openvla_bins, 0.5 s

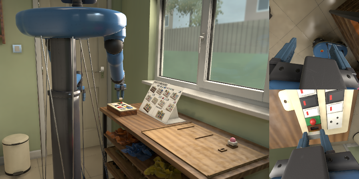R -129 73 1995, -2 98 19, -86 8 -50, 33. L -508 88 2022, -2 98 18, 94 8 -34, 94. Base. Camera 548, 2 -98 -18

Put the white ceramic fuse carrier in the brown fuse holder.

127 137 128 126 128 129 0 128 128 128 128 128 128 255 128 128 128
